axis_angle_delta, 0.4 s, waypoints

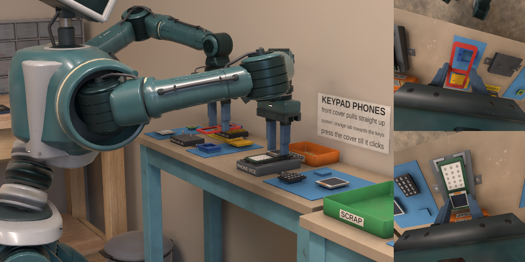R 499 -108 47, 0 0 -100, -16 99 0, 37. L 431 83 75, 0 0 -100, -16 99 0, 49. Base. Camera -262 -1448 440, 37 90 -22, 92 -38 -2

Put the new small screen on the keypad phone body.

right position: 0.0 0.0 -0.3; gripper: 3.5
left position: 0.0 -0.1 0.0; rotation: 0.13 -0.29 0.95 0.5; gripper: 4.1
base: -0.1 0.0 0.0
